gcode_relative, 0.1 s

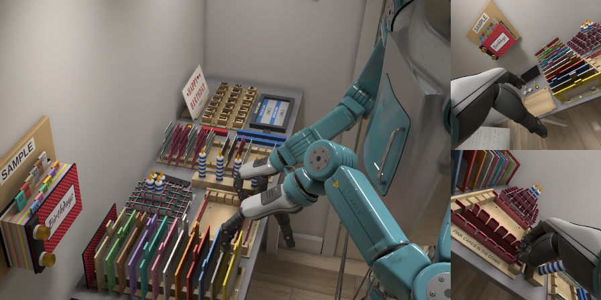R 383 -165 43, 8 -5 -100, 96 -26 9, 8, tips 15 34 124, 24 57 125, 6 57 125. L 390 230 267, 0 0 -100, -100 0 0, 96, tips 15 12 123, 21 -106 124, 4 -106 125. Base. Camera 480 1007 1016, -2 -82 -57, -100 0 3

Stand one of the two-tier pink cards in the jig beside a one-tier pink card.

T1 G91 G1 X-0.1 Y0.0 Z5.1 A0.0 B0.0 C0.0 S6.9
